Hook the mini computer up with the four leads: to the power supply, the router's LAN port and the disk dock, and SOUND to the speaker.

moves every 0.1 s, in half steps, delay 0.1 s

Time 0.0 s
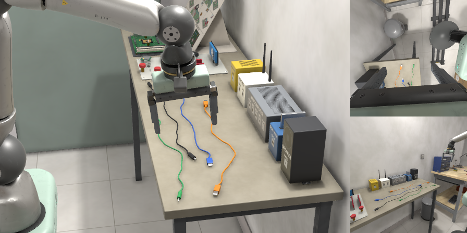C527 R504648518509599511401510489110e410574522

hold
B500503500
B500510500
B500520500
B500530500
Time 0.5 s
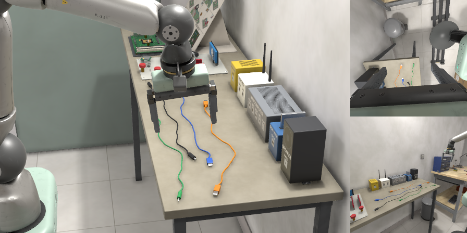C527 R503648522509599511401510489110e409574527

B500538500
B500546500
B500553500
B500559499
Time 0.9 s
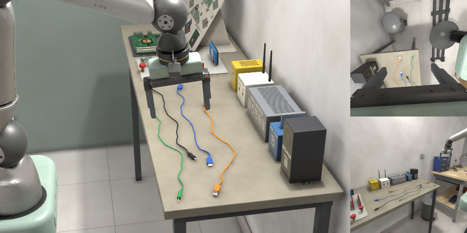C527 R500648542509599511401510489110e406574546

B500563499
B500565500
B500566500
B500566500
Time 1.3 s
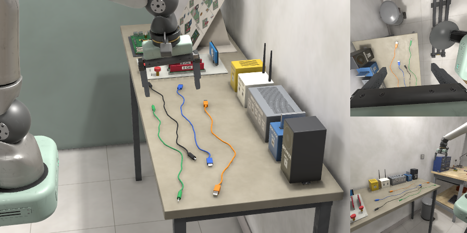C527 R495648571509599511401510489110e402574575

B500564500
B500561500
B500556499
B500550499
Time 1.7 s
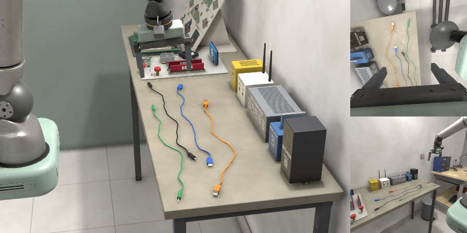C527 R491648598509599511401510489110e397574602

B499543500
B499536500
B501527500
B501517500
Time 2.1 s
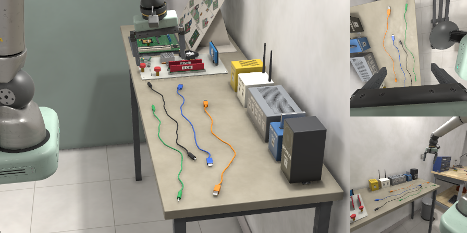C527 R488647615509599511401510489110e394574619

B499507500
hold
hold
hold
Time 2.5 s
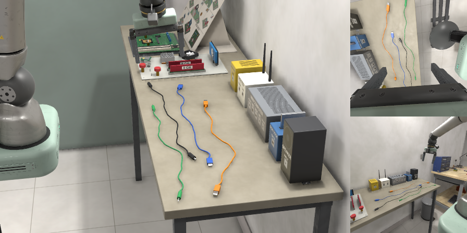C527 R488648616509599511401510489110e394574620

hold
hold
hold
hold
R506510511498492500460
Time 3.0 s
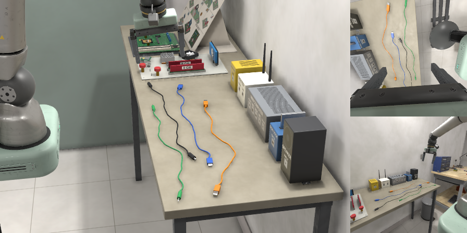C527 R488648616509599511401510489110e394574620

R511520526496482501460
R518530539492464500460
R521538545489448498460
R526542550489442496468
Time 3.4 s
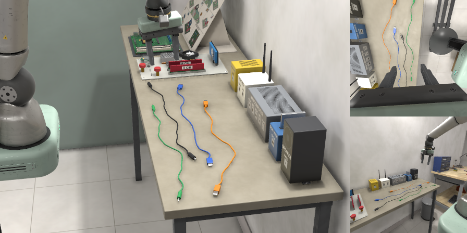C527 R491654624506600508408509463030e399575621

R529544553489440494500
R528544556489440494500
R527544554488440492500
R528544556490440490500
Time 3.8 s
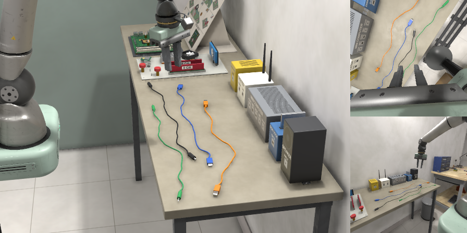C527 R498664636509600502435507424026e407576623

R530544555492440491500
R530544555494442489500
R530544557496442489500
R528542558496440489500
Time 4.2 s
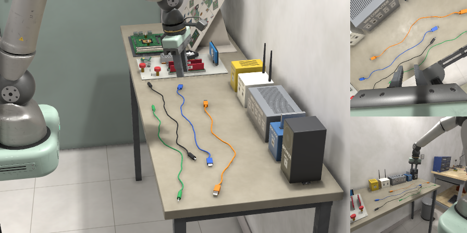C527 R504674649516599502477506403026e415579625

R532544557497440486500
R528544560499440486500
R528542560499440486500
R528542560502440487500
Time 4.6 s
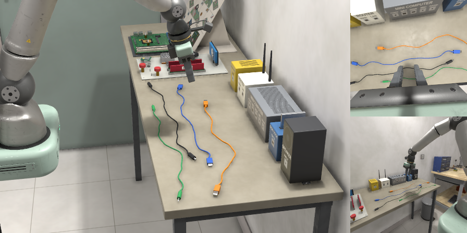C527 R511684662523597510524504403026e424582627

R528544560504442487500
R528544560505442487500
R527542562506440489500
R526542560506440489500
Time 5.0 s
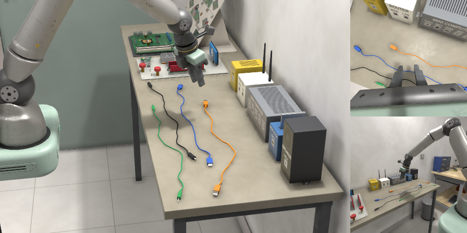C527 R517693676524594524565503424026e436589624

R524544560508440490500
R520546559511440492500
R519548555511440492500e577574458
R514550550513440491500
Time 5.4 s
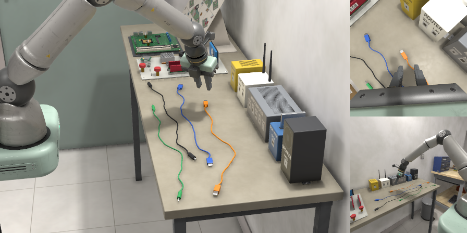C527 R522704689515591540592501462026e453603617

R508550541513442495500
R502540528509454496500
R499528516507468496500
R497514507504484499500
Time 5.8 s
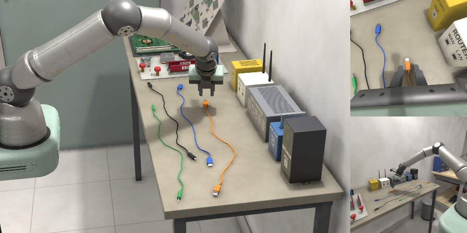C527 R522713696502587550600500497026e464619611

hold
R498500500500498500500
R500500500
hold
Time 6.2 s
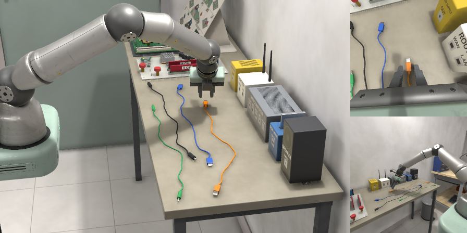C527 R522713696500587550600500500026e465620611

R500502500
R498514502500502500500
R499528506
R498532509
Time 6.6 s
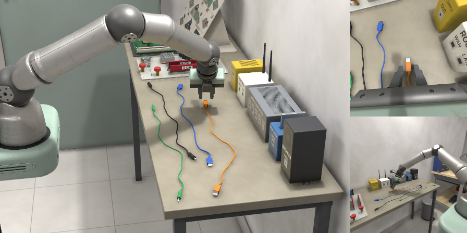C527 R522717696501587550600500499026e466622611

R499530506500502500500
R499524504
R499516504
hold
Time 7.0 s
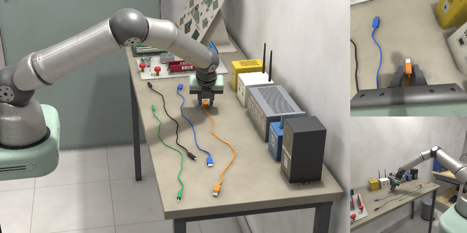C527 R522722698501587550600500498026e468624613

hold
R500500500
hold
R500500500500500500474
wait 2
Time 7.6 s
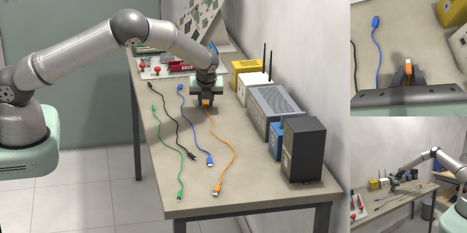C527 R522722698501587550600500498014e468624613

hold
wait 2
R500486500500508500500
R502470500500518500500
R504464499500536500500
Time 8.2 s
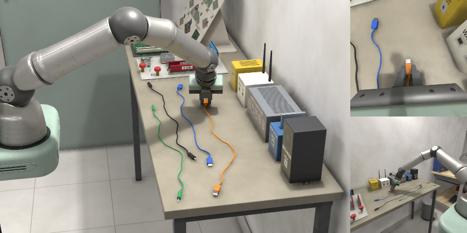C527 R522719698504587550600500491014e466621613

R508464498500554500500
R514464497500560500500
R522466498500562500500
R534478497498562500500
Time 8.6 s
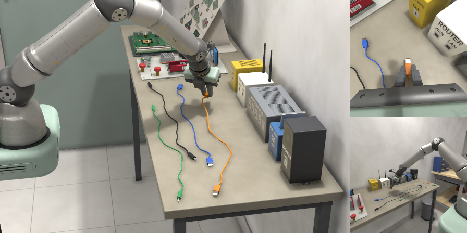C527 R525711697525586544586500449014e456606624

R542490498498562500500
R546502497500562500500
R546508497500562500500
R540510498498562500500
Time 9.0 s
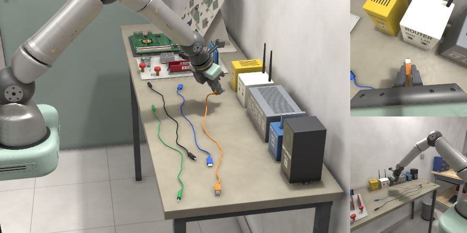C527 R535711696542587527553501415014e449604645

R534512497498558498500
R526510497498548498500
R518510498500536500500
R508506500500518500500
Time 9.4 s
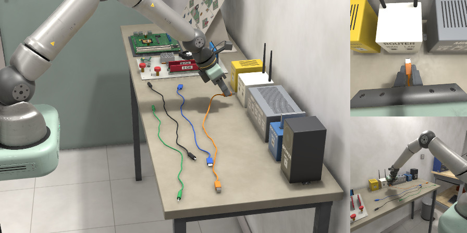C527 R541713696549587510518501402014e444608664

R502502500
hold
hold
hold
hold
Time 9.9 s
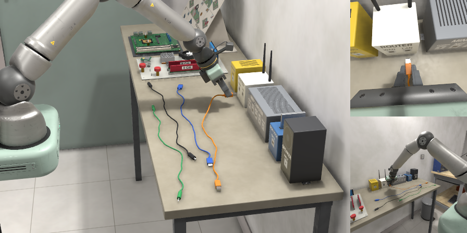C527 R542713696549587509517500401014e444609665

R511502502498502500500
R521504504
R523504503
R520498500
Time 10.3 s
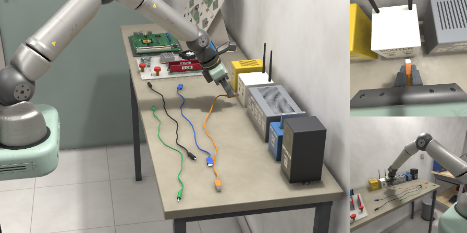C527 R545713697549587507516499401014e446612666

R515498501
R513500504
R519500504
R523502503
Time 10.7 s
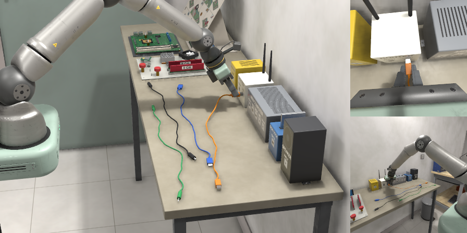C527 R549713697549587507516500401014e448614666

R523502503
R521502504
R521502504
hold
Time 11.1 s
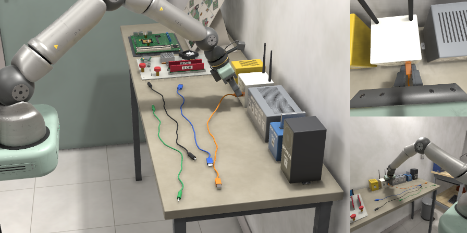C527 R550713697547588507516499401014e450616665

hold
R509502502
R498502500
R496500501
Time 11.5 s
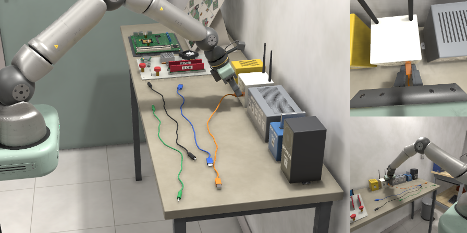C527 R550713697549587507516500401014e449615666

hold
hold
R498500498500500500513
R498500500
hold
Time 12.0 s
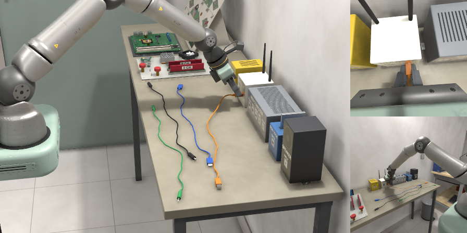C527 R550713697550587508516500401027e449615666

hold
hold
hold
R485484495500504500500
R470470484500512500500
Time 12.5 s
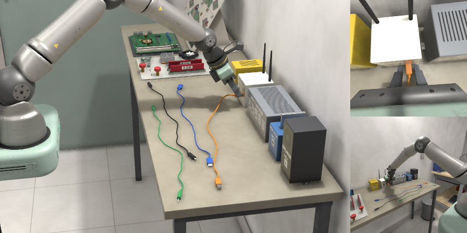C527 R549712697549587507515500401027e447613666

R463466457500524500500
R465472429500534502500
R471482408500540502500
R479494398500540500500
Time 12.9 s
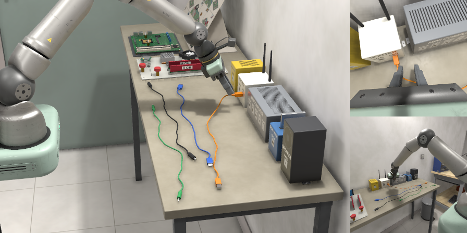C527 R541706682549587496491500400027e439605667

R485502395498540500500
R485504393498540500500
R485506393500540500500
R487504395500540500500
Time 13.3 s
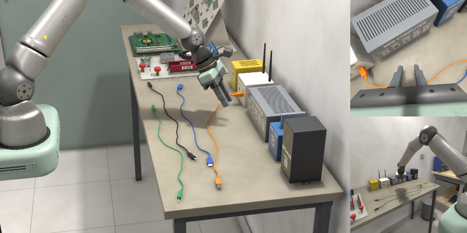C527 R538706659546587481461500408027e437604667

R487504395500540500500
R483504395500540502500
R483504393498540502500
R485504393498540500500
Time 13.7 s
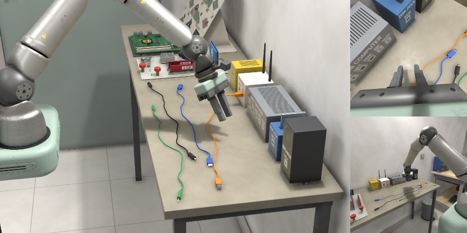C527 R534707635537587468434500425027e439605666

R483504397500538500500
R483504397500538500500
R483504395500540500500
R483504397500540500500
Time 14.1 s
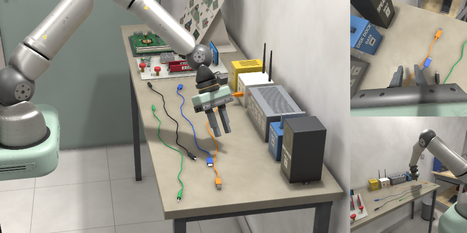C527 R531708611526587458415500448027e445607662

R483504395500540500500
R483506397500540500500
R485510405500538500500
R487514417498536500500
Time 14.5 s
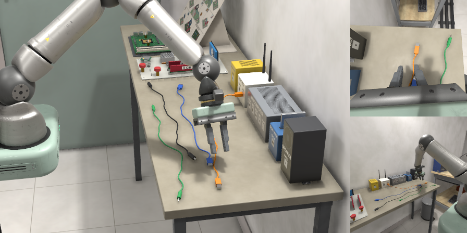C527 R527710589512587453403500476027e453612655

R490520439498532500500
R494524462500522500500
R498514482500510500500
hold
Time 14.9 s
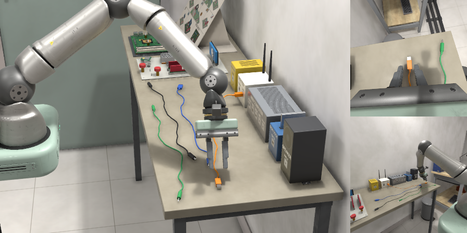C527 R526714579503587451400500493027e459618652

R500500500500500500500
R500500500
R500502500
R499512496
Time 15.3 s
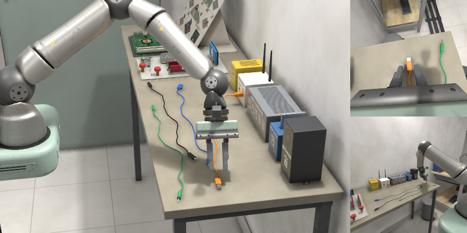C527 R526714579503587451400500494027e459618652

R498524492500502500500
R500530490
R500530492
R498524492
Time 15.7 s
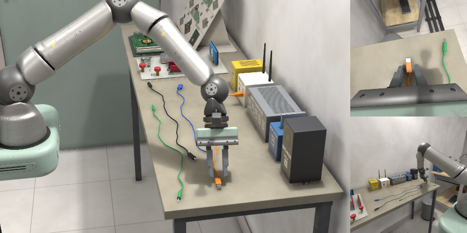C527 R525720577502587451400500494027e461622651

R499516494
hold
hold
hold
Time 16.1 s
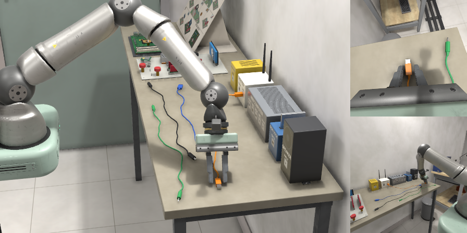C527 R525722576503587451400500494027e462623651

R500500502500500500473
hold
R500500500
hold
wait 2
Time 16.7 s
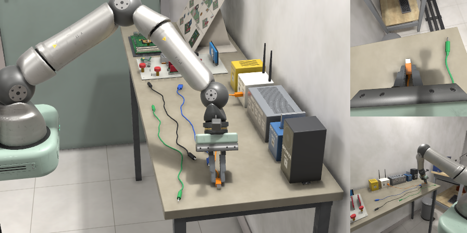C527 R525722576502587451400500494014e462623651

R500478502500494500500
R504456507500486500500
R506448531500470500500
R512452559500458500500
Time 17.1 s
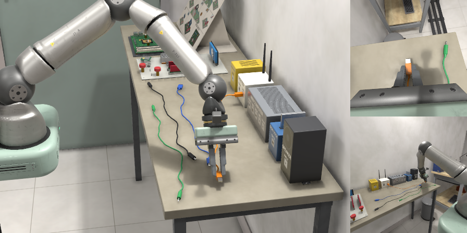C527 R526714580509587452402500482014e457616651

R517466582500452500500
R519484594500452500500
R520494600500452500500
R519498602500452500500
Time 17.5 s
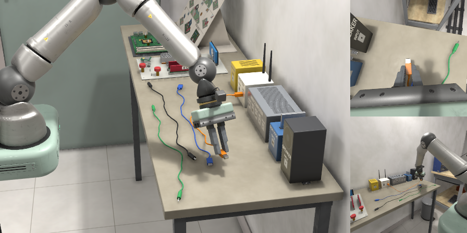C527 R530709600526587458415500447014e448606655

R519500604500450500500
R519500604502450500500
R517500603502452500500
R517500603500452500500
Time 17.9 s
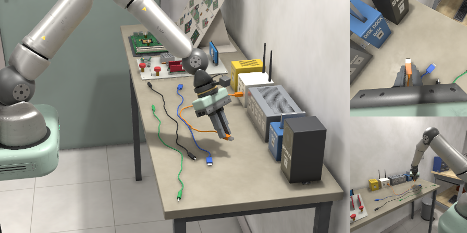C527 R534709623540587471441500419014e442601656

R517500605500452500500
R517500605502452500500
R519500604502450500500
R521502602500450500500
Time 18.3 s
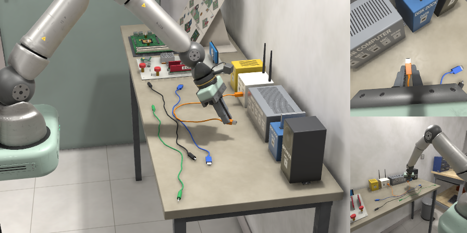C527 R538709647548587488475500403014e441600654

R525506593500452500500
R531512582502454500500
R535514552502462500500
R534514526500472500500
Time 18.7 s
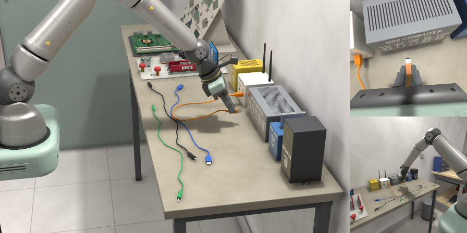C527 R544712664549587505509500400014e448603647

R518510509500486500500
hold
hold
R500500500500500500500
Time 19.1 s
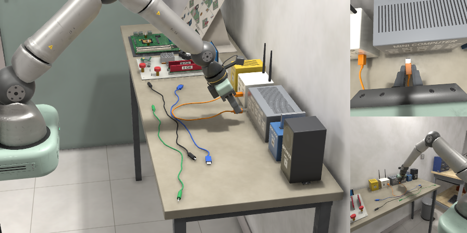C527 R547713665549587508516500401014e450604644

R502500500
R510500500500498502500
R520500500
R522502500
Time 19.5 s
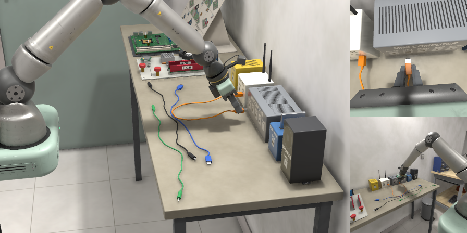C527 R549713665548588508517500401014e452606643

R517500503
R513500504
R513500504
R517500503
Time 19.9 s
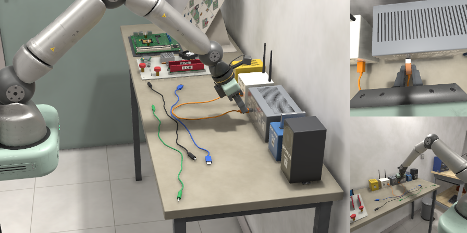C527 R553713666548588508517500401014e454608643

R523500503
R525500503
R523500503
hold
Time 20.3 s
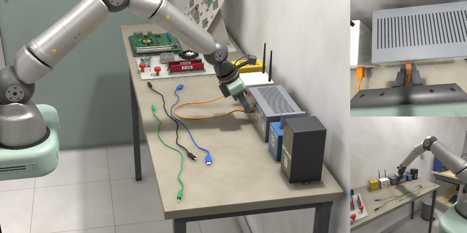C527 R555713666546588508517500401014e456611644

R519500502
hold
hold
R509500502
R500500500
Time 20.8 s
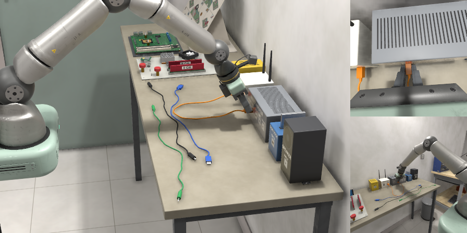C527 R555713666546588508516500401014e456610644

R498500498
hold
hold
R498500500500500500513
hold
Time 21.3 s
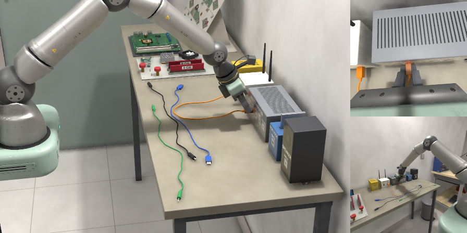C527 R555713666548587508517500401014e455610643

hold
hold
hold
hold
R489488496500508500500
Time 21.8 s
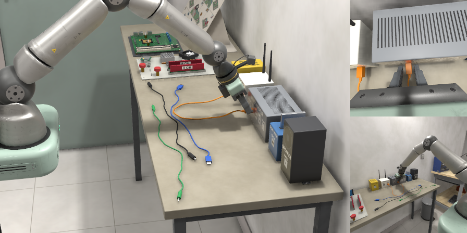C527 R555713666548587508517500401027e455610643

R478474490500518500503
R465468477500534500500
R457474458498548500500
R454480444498556500500
